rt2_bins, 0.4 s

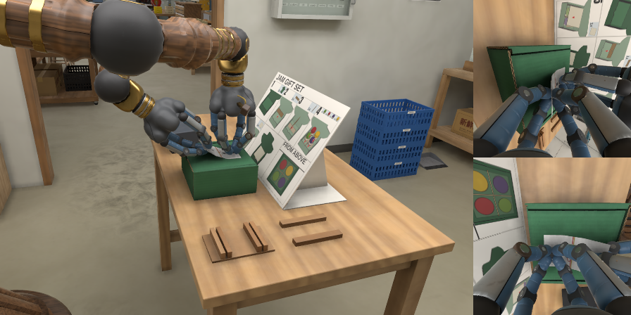R 793 1 104, 3 0 -100, -71 71 -2, 9, tips 0 -14 178, 14 0 179, 0 14 179, -15 0 179. L 711 1 116, 79 0 -62, 44 70 56, 4, tips 0 12 178, 12 0 178, 0 -12 179, -12 0 179. Base. Camera 512 -891 505, 29 86 -42, 95 -30 4

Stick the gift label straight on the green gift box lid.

0 128 128 125 128 128 128 243 128 128 128 128 128 128 128 128 128 128 128 128 128 128 128 128 128 128 255 128 128 128 128 128 128 128 128 128 128 128 128 128 128 128
